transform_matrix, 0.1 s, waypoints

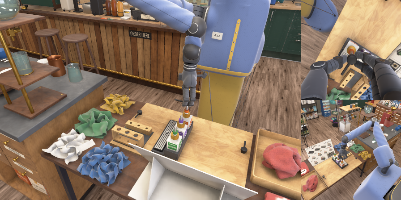R 632 -72 208, 2 0 -100, 87 49 2, 18, tips 0 -21 176, 15 20 178, -15 20 178. Base. Camera 1486 165 803, -74 -38 -56, -45 89 -1
matrix: -0.489 0.872 0.018 0.632 0.872 0.489 0.000 -0.072 -0.009 0.016 -1.000 0.208; gripper: 0.018; thumb: 0.000 -0.021 0.176; index: 0.015 0.020 0.178; middle: -0.015 0.020 0.178
base: 0.000 0.000 0.000

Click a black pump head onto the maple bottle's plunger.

matrix: -0.497 0.868 0.017 0.630 0.868 0.497 0.001 -0.068 -0.007 0.016 -1.000 0.207; gripper: 0.004; thumb: 0.000 -0.007 0.171; index: 0.015 0.009 0.174; middle: -0.015 0.010 0.174
base: 0.000 0.000 -0.001
